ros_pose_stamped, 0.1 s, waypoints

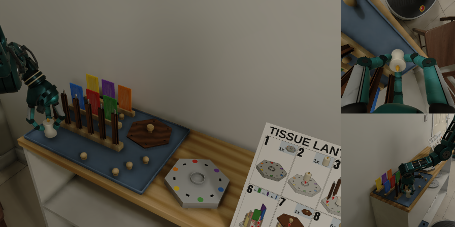R 191 361 69, -1 0 -100, -76 65 1, 32, tips 0 -25 152, 20 12 152, -21 12 152. Base. Camera 148 -474 668, 43 70 -57, 87 -48 8
pose: {position: {x: 0.1912, y: 0.3605, z: 0.0690}, orientation: {x: 0.417, y: -0.909, z: -0.002, w: 0.002}}
gripper: {position: 0.0317}
thumb: {thumb_x: 0.0000, thumb_y: -0.0252, thumb_z: 0.1518}
index: {index_x: 0.0202, index_y: 0.0117, index_z: 0.1520}
middle: {middle_x: -0.0207, middle_y: 0.0119, middle_z: 0.1521}
base: {forward: 0.0000, left: 0.0000, turn_left: 0.000}

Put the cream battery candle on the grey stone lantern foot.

pose: {position: {x: 0.2035, y: 0.3537, z: 0.1109}, orientation: {x: 0.422, y: -0.907, z: 0.001, w: 0.001}}
gripper: {position: 0.0169}
thumb: {thumb_x: 0.0000, thumb_y: -0.0093, thumb_z: 0.1449}
index: {index_x: 0.0008, index_y: 0.0000, index_z: 0.1415}
middle: {middle_x: -0.0002, middle_y: 0.0002, middle_z: 0.1417}
base: {forward: 0.0002, left: 0.0000, turn_left: -0.001}
